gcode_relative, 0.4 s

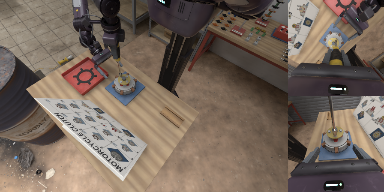R 341 -178 937, 0 84 -54, 100 0 0, 110. L 341 -118 1109, 0 0 -100, -82 -58 0, 29. Base. Camera 611 255 1539, -38 -28 -88, -65 76 4

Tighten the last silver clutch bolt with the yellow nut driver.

T2 G91 G1 X-0.1 Y0.5 Z-5.2 A-0.1 B0.0 C0.3 S0.2
